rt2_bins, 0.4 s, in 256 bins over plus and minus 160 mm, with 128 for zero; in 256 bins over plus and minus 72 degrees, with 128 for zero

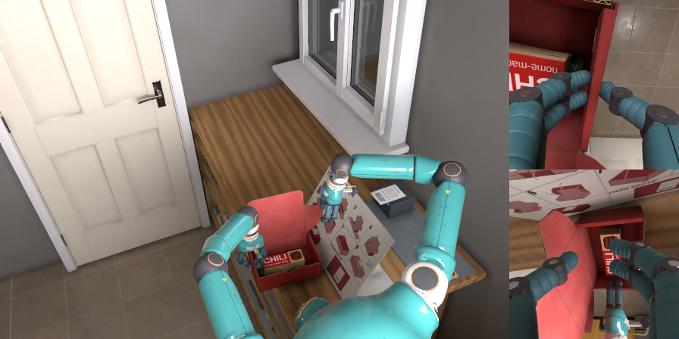R 485 -258 246, 23 11 -97, -91 38 -17, 31, tips 0 -25 145, 12 23 147, -12 23 147. L 554 -6 72, 0 0 -100, 15 99 0, 7, tips 0 12 145, 12 -11 146, -12 -13 146. Base. Camera -439 415 1389, 70 -33 -64, -48 -87 -8

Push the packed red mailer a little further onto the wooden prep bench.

0 166 121 128 128 128 128 193 128 128 128 128 128 128 128 128 128 128 129 147 128 128 127 205 128 137 128 128 119 128 128 120 128 128 128 128
